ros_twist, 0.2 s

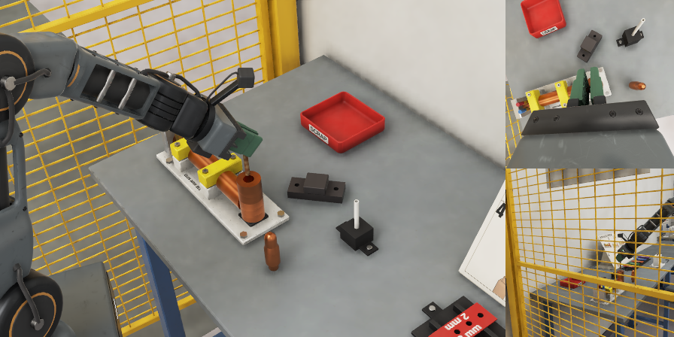R 454 247 178, 70 10 -71, 15 -99 1, 7. Base. Camera 258 -703 956, 15 74 -65, 95 -28 -9

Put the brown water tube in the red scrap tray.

twist: {linear: {x: 0.049, y: 0.039, z: 0.000}, angular: {x: 0.02, y: -0.08, z: 0.05}}
gripper: {position: 0.000}
cmd_vel: {linear: {x: 0.000, y: 0.000}, angular: {z: 0.00}}
